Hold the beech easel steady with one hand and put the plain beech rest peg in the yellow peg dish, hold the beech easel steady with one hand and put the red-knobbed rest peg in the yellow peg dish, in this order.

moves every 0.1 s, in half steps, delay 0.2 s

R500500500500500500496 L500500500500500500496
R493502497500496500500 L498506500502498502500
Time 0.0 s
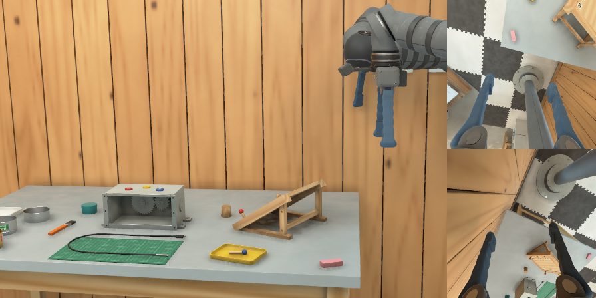C511 R609567743500600500541500409124e587520665 L589570610500600500511500599124e640520546

R484508493502492498485 L494512501505494505485
R466518485501482496500 L489528504510488508500
R446528475502472491484 L481544508517480515474
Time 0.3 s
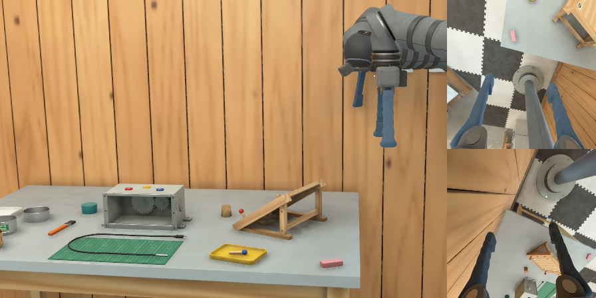C511 R609567743500600500542500409124e587520665 L589570611500600500511500599124e641520546

R426538469504462489500 L472558512522474518500
R412544464503456487488 L466566515527470521488
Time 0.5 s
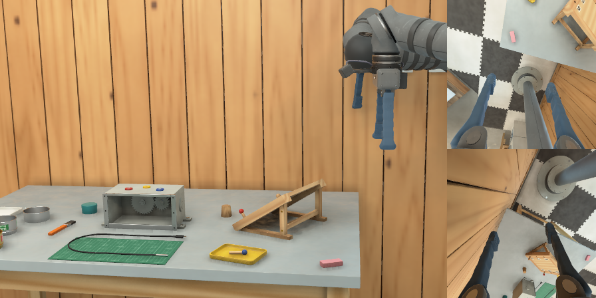C511 R607568742501600500545500411109e587521663 L588572611498600502508498600110e641522545

R408548460503452487500 L463568520529468522500e530608477
R405552459501452487487 L461566527533466522488
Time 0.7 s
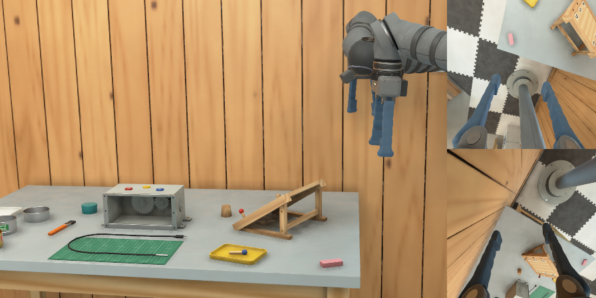C511 R601571740503600501553499415097e589525659 L587576612493600507502493600098e642528543

R407554459499452488500 L458562532535466521500
R405556459499452486487 L457560536535468521487
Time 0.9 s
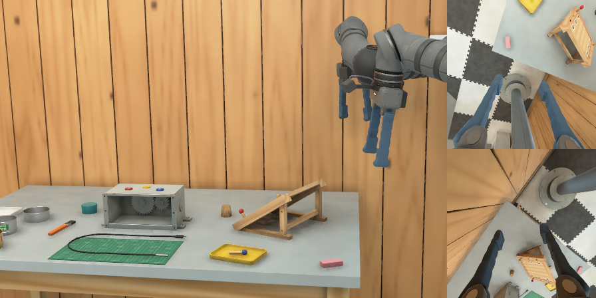C511 R594575737507600503563498423085e592530654 L584581613487598514494485599086e644536541

R405558459499452486500 L453556539537468519500
R405560459499452486488 L452554545537468519488
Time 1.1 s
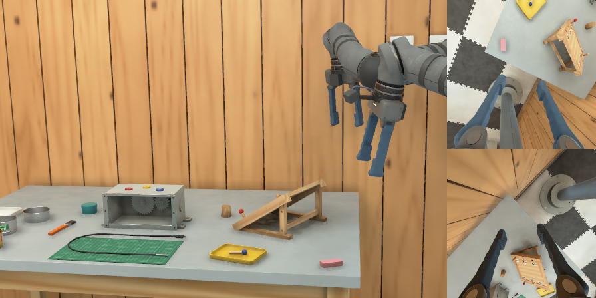C511 R587579734511599504573495432073e594534651 L580586615480596521486476596075e647544541

R405562459497452486500 L449550550538470516500
R405564459495452487491 L449548556540470516492
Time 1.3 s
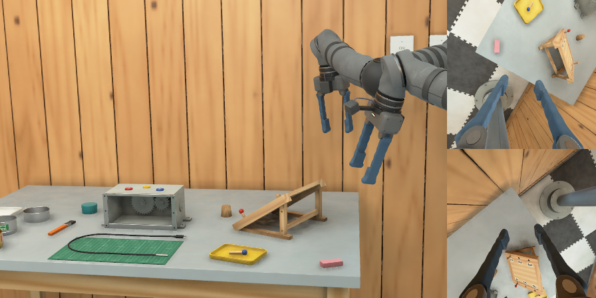C511 R578584730515599506583491444055e596539649 L576592619471591529478464590057e651556541

R405564459495452485500 L447544560542472515500
R406566461495452485500 L444542563542472514500
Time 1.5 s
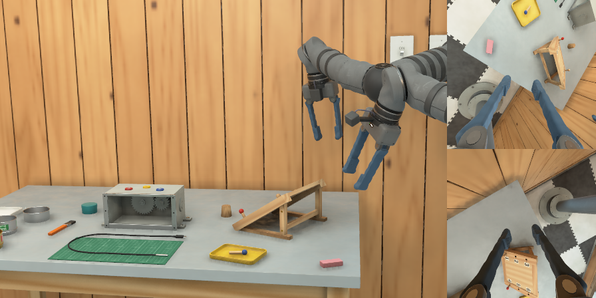C511 R570589726519598508589487456044e597542649 L572596623465587536472454584046e653563543

R406568461493452485500 L443538567544472513500
R406570461493454485500 L440536574544474513500
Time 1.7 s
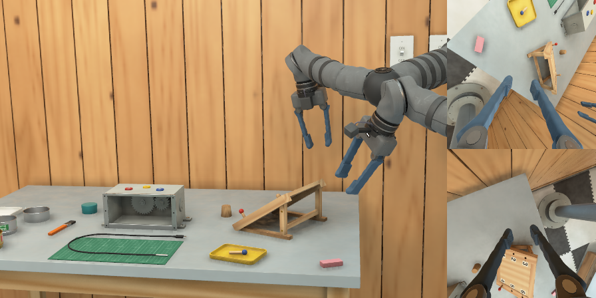C511 R565593724521597509592483465041e597543650 L569599626460582541469446578043e654566545

R406570461492454483500 L439534579545474511500
R405572459490454484500 L436530583545476511500
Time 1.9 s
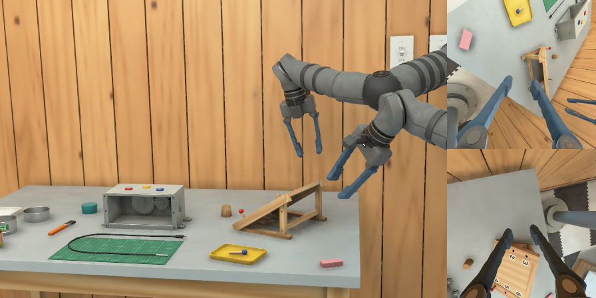C511 R557598720525596510595478478041e596545652 L564602631454576546465437569043e656572549

R408572460490454484500 L435526586545478509500
R408572464489456486500 L435522588545480509500
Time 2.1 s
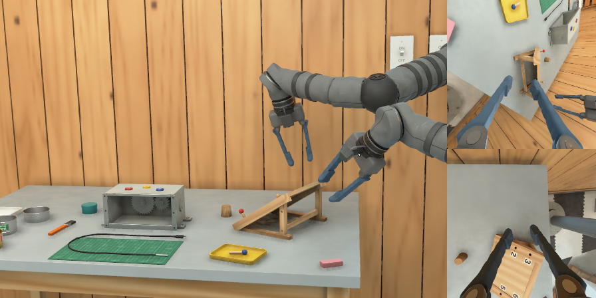C511 R550604717529595512596473490041e595547655 L559605637449569552463428559043e657578554

R422562470489462488500 L445518577539484508500
R440548476492472491500 L456512563532486505500
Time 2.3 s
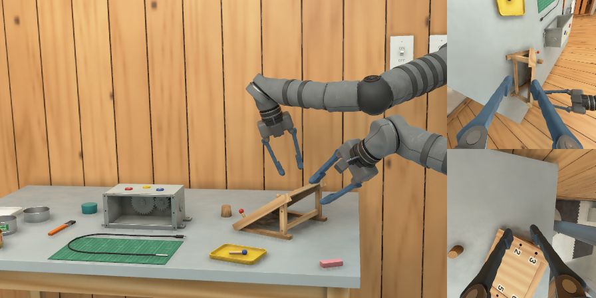C511 R543610714532594513594467503041e592548661 L554607644444561556461421547043e658582560

R462532486495482495500 L472508541
L484502522511494504500
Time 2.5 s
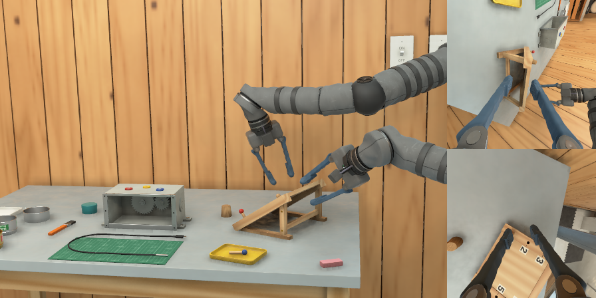C511 R536615711535592515592463514041e589549668 L549608650440553560461415536043e658585567

hold
hold
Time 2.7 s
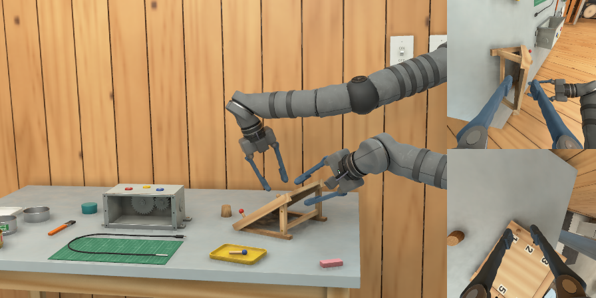C511 R532618709537592516590461521041e588549674 L546609654438548562461413529043e658587571

L500500502502500500500
R498500500 L500500502
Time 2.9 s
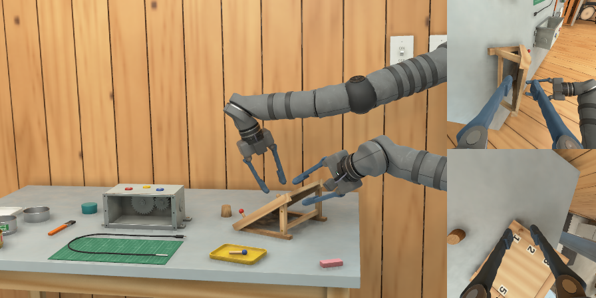C511 R531619709537592516589461522041e587549675 L546609655437547562461412527043e658587573

hold
hold
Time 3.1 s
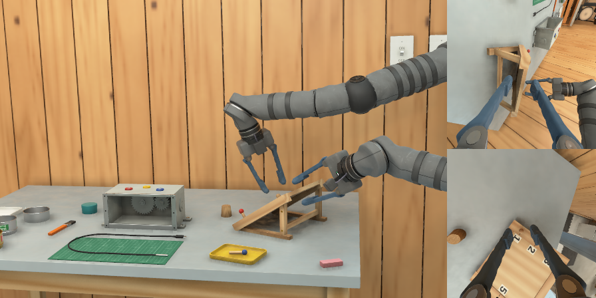C511 R531619709536592516589461522041e587549675 L545609655437546562461412526043e659587573

L498500500
L495504505
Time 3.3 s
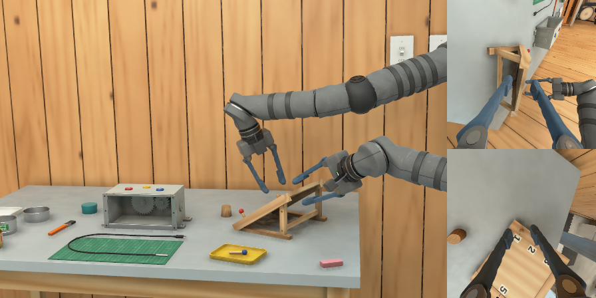C511 R531619709536592516589461522041e587549675 L546609655437546562461412526043e659587573

L488508509
L478514519
L469520525
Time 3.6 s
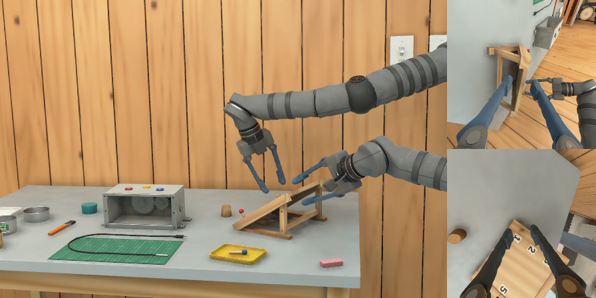C511 R531619709536592516589461522041e587549675 L545609655437546562461412526043e658587573

L462526531
L460528533
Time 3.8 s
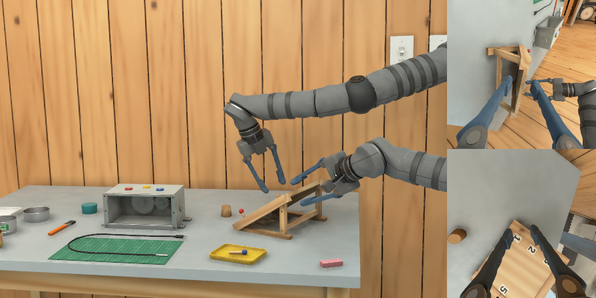C511 R531619709536592516589461522041e587549675 L544610657437546562461412526043e657586574

L465524528
L474516520
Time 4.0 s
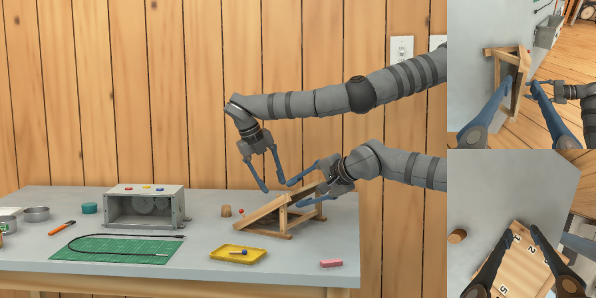C511 R531619709536592516589461522041e587549675 L541612659437546563461412526043e655585578

L484510512
hold
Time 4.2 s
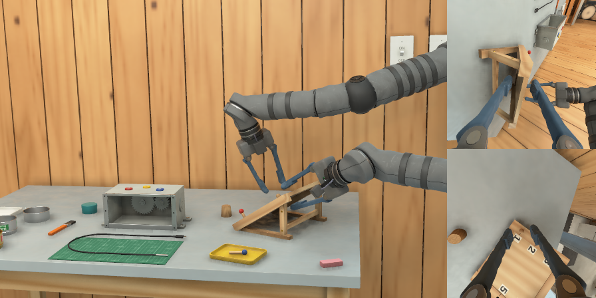C511 R531619709536592516589461522041e587549675 L538614661437546563461412526043e653583582

hold
L498500502
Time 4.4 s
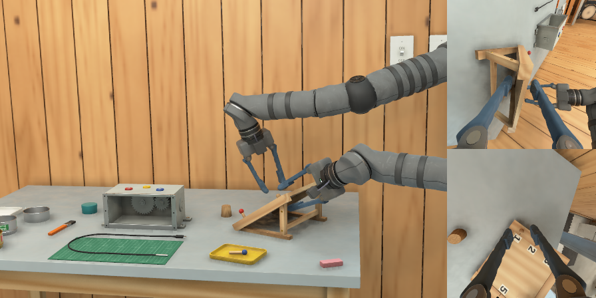C511 R531619709536592516589461522041e587549675 L536615663437546563461412526043e652581584

hold
L498500500500500500460
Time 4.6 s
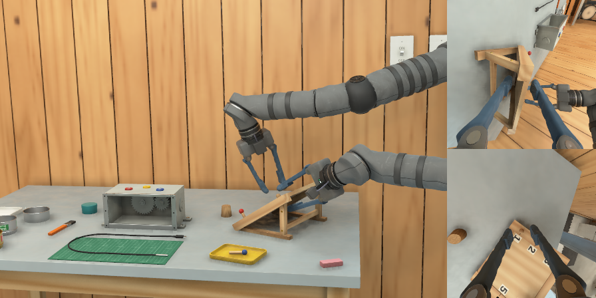C511 R531619709536592516589461522041e587549675 L536616663437546562461412526043e651581584

L500500500500500500460
L500500500500500500460
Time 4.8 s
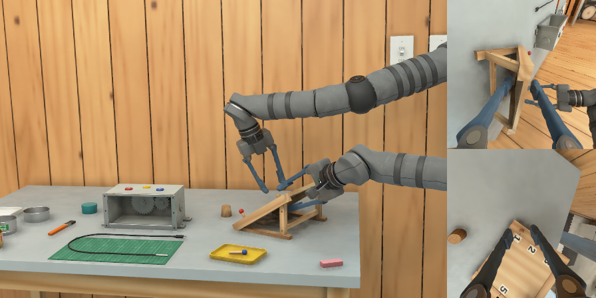C511 R531619709536592516589461522041e587549675 L536616663437546562461412526043e651581585

L500500500
hold
L500500500500500500468
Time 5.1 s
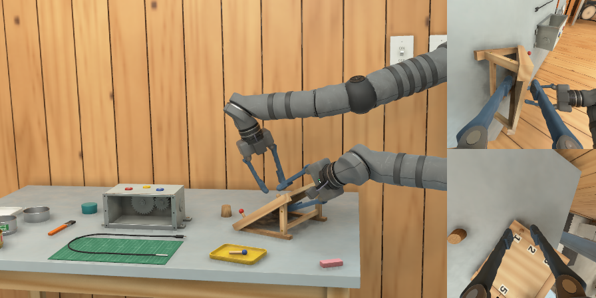C511 R531619709536592516589461522041e587549675 L536616663437546562461412526043e651581585

hold
hold
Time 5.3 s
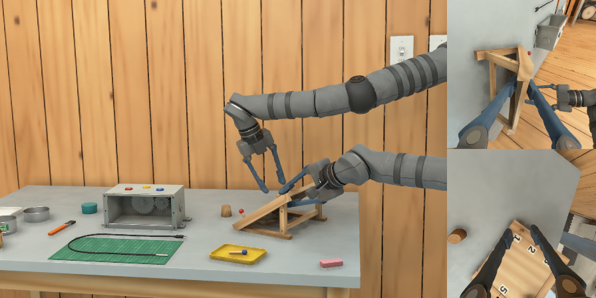C511 R531619709536592516589461522041e587549675 L536615663437546562461412526003e651581585

L500508498
L500518498
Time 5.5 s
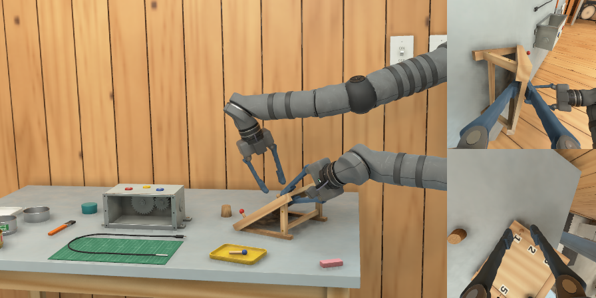C511 R531619709536592516589461522041e587549675 L536615663437546563462411526003e651581585

L500522498
hold
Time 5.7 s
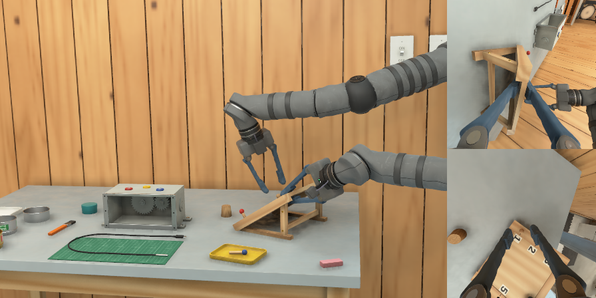C511 R531619709536592516589461522041e587549675 L536615663437545563462411526003e651581585

hold
hold
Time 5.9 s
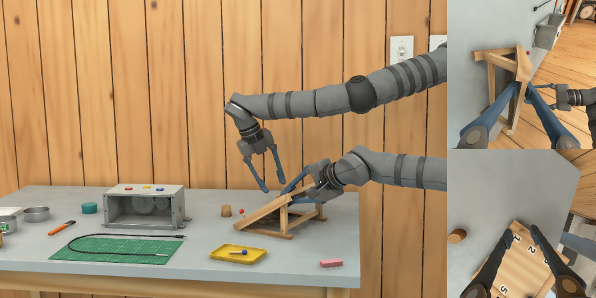C511 R531619709536592516589461522041e587549675 L536615663436545563463411525002e652581585

hold
R502508500500500500497
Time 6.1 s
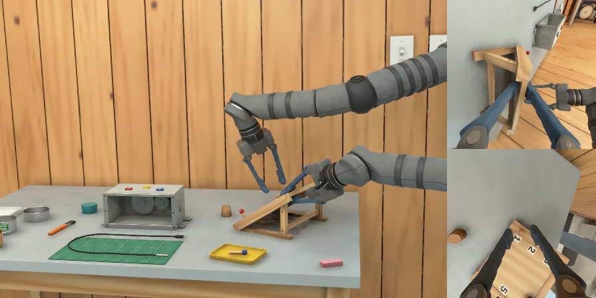C511 R531619709536592516589461522041e587549675 L536615663436544563463411525002e652581585

R506518501500500500491
R512534499
R518544496500498500489
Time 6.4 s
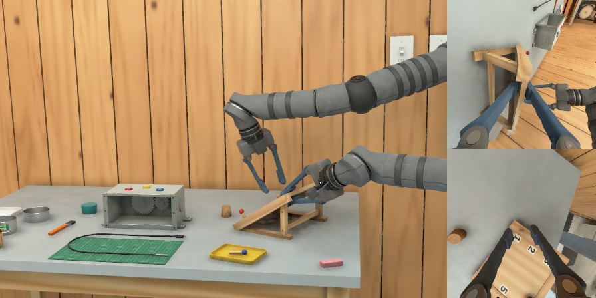C511 R531619709536592516589461522041e587550675 L536615663436544563463411525002e652581585

R518544496
R514536497
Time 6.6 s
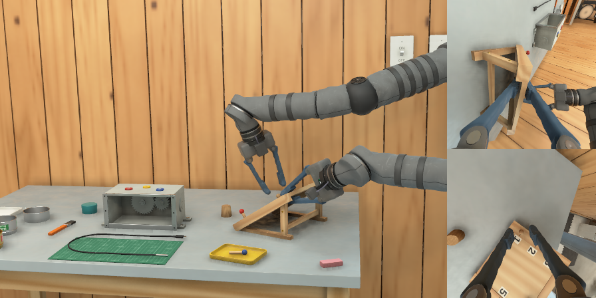C511 R532621709536592516589461522032e588550675 L536615663436544563463411525002e652581585

R508524498
R504514499
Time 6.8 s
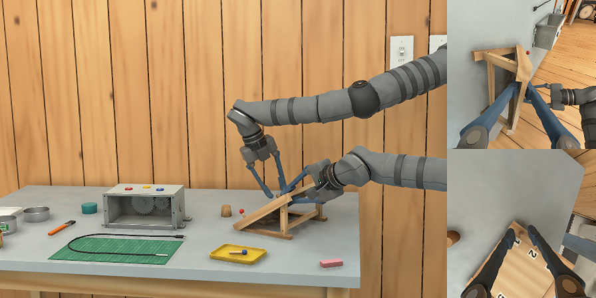C511 R534625709536592516589461523030e589553673 L536615663436544563463411525002e652581585

hold
R500504500
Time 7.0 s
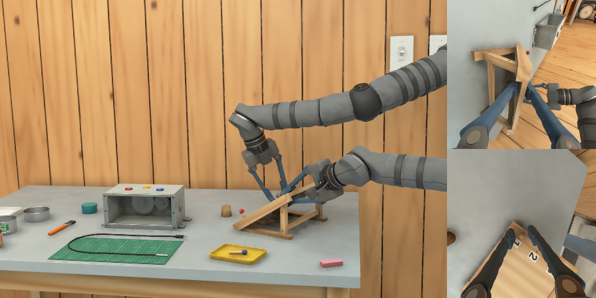C511 R534627708536592516589461523030e590554673 L536615663436544563463411525002e652581585

L502522498
R498502500500500500470
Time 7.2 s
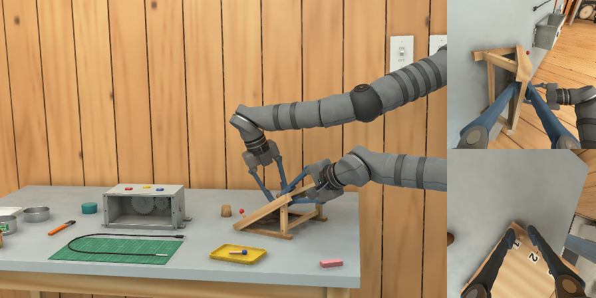C511 R535628708536592516589461523030e590555673 L536615663436544563463411525002e652581585

R500502500
hold
R500502500
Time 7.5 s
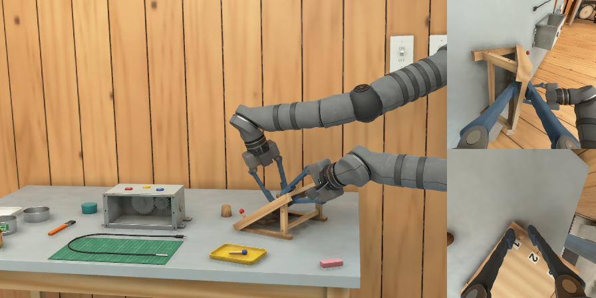C511 R535628708536592516589461523030e590555673 L536615663436544563463411525002e652581585

hold
hold
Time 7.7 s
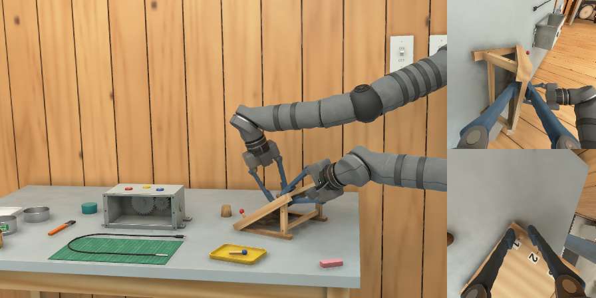C511 R535628708536592516589462523025e590555672 L536615663436544563463411525002e652581585

hold
hold
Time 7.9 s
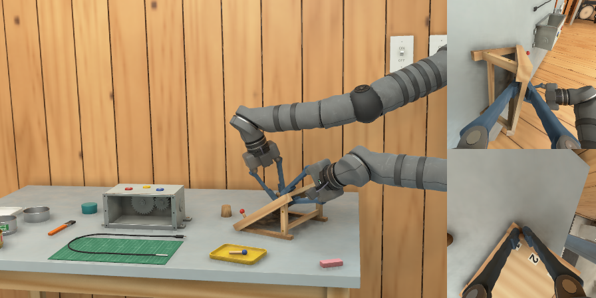C511 R535628708536592516589461523007e590555672 L536615663436545563462411525003e652581585

hold
hold
R498498498
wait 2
R496496499
R494494501
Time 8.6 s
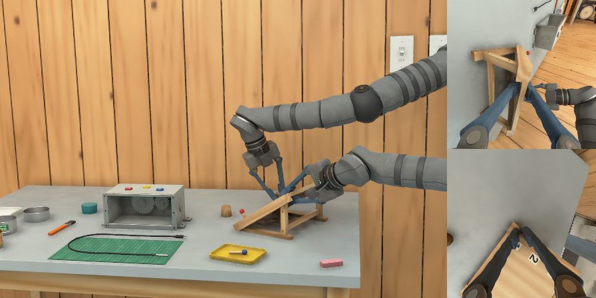C511 R535628708536592516589461523006e590555672 L536615663436545563462411525002e651581585

R492490502
R493486504
R489480506
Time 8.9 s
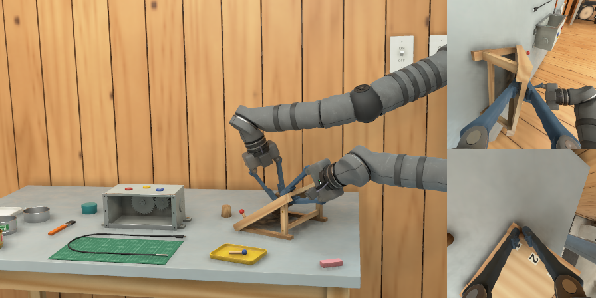C511 R535628708536592516589461523007e590555673 L535615663436545563462411525002e652581585

R488474511
R484468514
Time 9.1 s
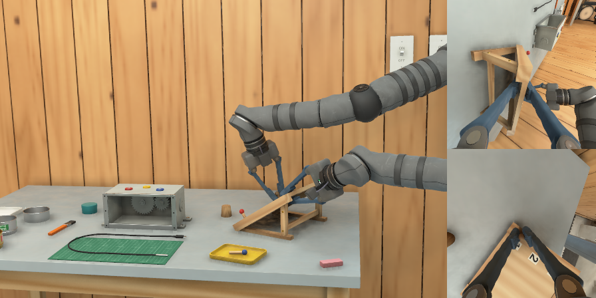C511 R534628708536592516589461523007e590554673 L535615663436545563462411525002e652581585

R484468514
R487480507
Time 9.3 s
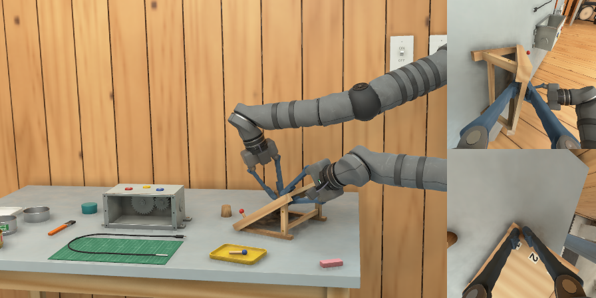C511 R533626709535592516589462523007e589553674 L535615663436545563462411525002e652581585

hold
R497496503
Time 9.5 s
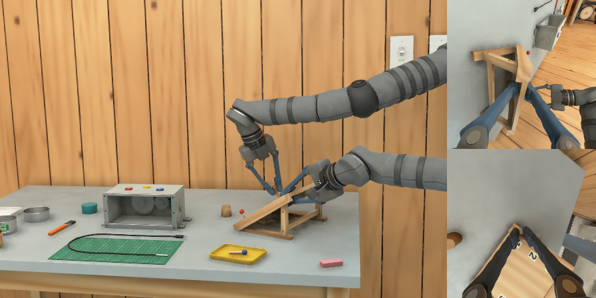C511 R532622710535592516589462523006e587551676 L535615663436545563462411525002e651581585

hold
hold
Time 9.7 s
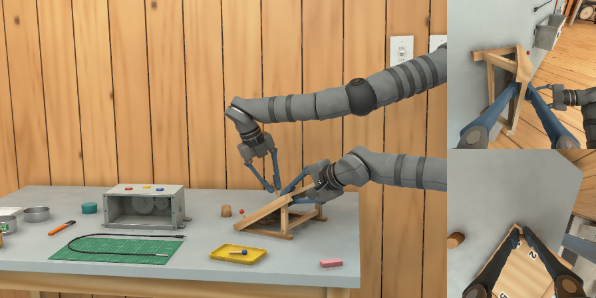C511 R531622711536592516589461523006e587551677 L535615663436545563462411525002e651581585

hold
hold
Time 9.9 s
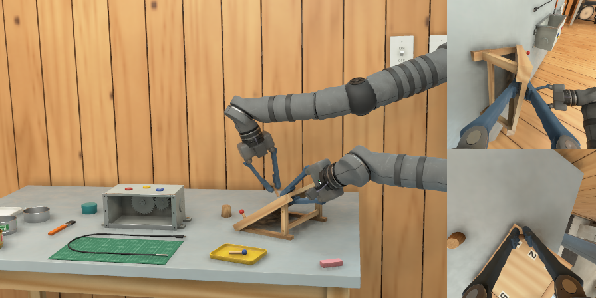C511 R531621711536592516589461523006e587550677 L535615663436545563462411525002e651581585

hold
R500502500
R500504500
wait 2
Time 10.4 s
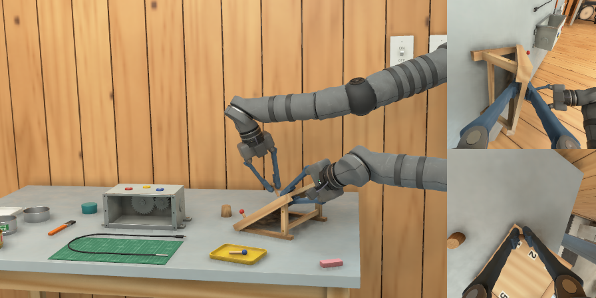C511 R531621711536592516589461523006e587550677 L535615663436545563462411525002e651581585

hold
hold
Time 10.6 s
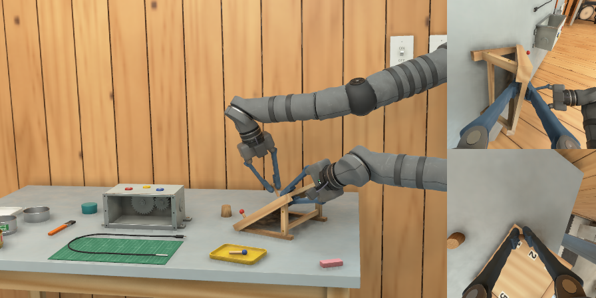C511 R531622711536592516589461523006e587551677 L535615663436545563462411525002e651581585

R494496489498502502500
R488490474495506507500
R476478444493512514500
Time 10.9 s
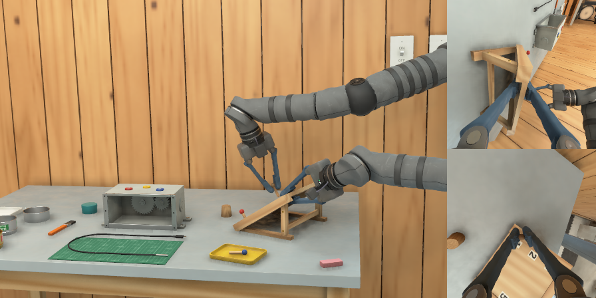C511 R531622711536592516589462523006e587551676 L535615663436545563462411525002e651581585

R464470418490516521500
R455466397489520525500
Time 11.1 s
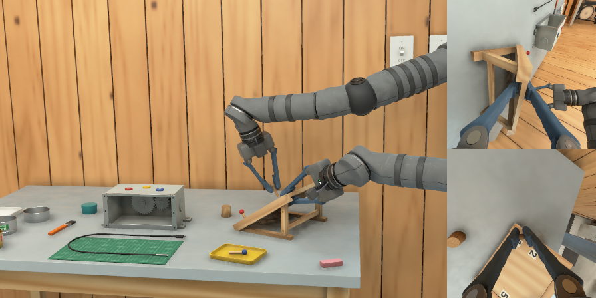C511 R530621709534593514591464522006e588550674 L535615663436545563462411525002e651581585

R451468384486522530500
R447472376484526530500
